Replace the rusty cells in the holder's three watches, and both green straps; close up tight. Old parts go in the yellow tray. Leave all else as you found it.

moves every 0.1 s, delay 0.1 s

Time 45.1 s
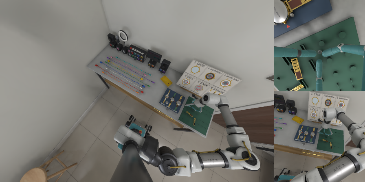C568 R636734297500600500600500506016t500486667i512507667m487507668e634641210

R500511500
R499511500
R499509500
R498506499
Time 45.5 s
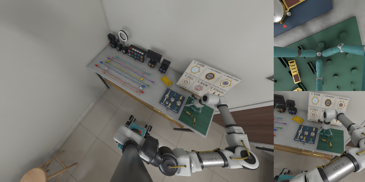C568 R636738297500600500600500507016t500486667i512507667m487507668e634642211

R498504499
hold
Rt500500501
Rt500501501i498499500m502499500
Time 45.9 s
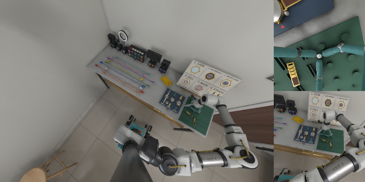C568 R636739297500600500600500507016t500486666i512507667m487507667e634643211

Rt500504501i496498500m504498500
Rm504498500
R500501500t500504501i497498500m504498500
Rt500502499i497498498m503498498
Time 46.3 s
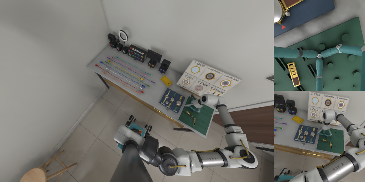C568 R636739298500600500600500507008t500490667i509505667m491505668e635643211

Rt500502498i496498497m504498497
Rt500503498i495497497m505497497
R499499499
R499496499t500503500i495497498m505497498
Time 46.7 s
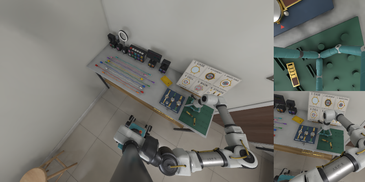C568 R637739298500600500600500507005t500491665i508504666m492505666e635643211

R499493499t500503499i494497497m506496497
R499489499t500504498i493497496m507496496
R498486499t500506497i493496496m508496496
R498484499
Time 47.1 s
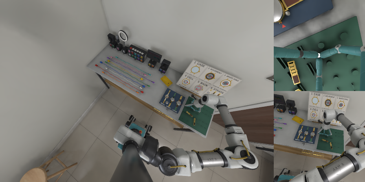C568 R636737297500600500600500507005t500491666i507504666m492504667e634642210

R498488500t500507496i492495496m509495495
R499492500t500508495i491494495
Ri490494495m510494494
Rt500509494i489493493m511494493
